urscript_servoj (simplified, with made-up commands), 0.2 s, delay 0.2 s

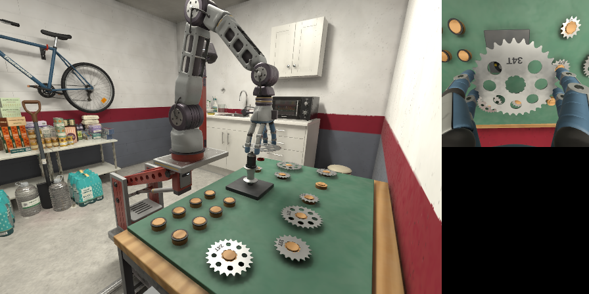R joints -1 9 129 0 42 -89, 680 9 184, 1 0 -100, -1 100 0, 126, tips 19 -73 146, 18 73 147, -18 73 146, -18 -73 146. Torso joints 391. Camera 994 -658 359, -59 77 -24, 80 61 1
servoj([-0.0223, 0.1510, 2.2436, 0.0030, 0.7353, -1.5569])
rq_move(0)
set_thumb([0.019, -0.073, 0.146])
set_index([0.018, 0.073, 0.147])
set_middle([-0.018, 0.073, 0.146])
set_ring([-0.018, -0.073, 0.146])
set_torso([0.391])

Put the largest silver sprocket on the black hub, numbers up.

servoj([0.0398, 0.1134, 2.3226, 0.0017, 0.6957, -1.6104])
rq_move(23)
set_thumb([0.019, -0.062, 0.149])
set_index([0.018, 0.050, 0.152])
set_middle([-0.018, 0.050, 0.152])
set_ring([-0.018, -0.045, 0.152])
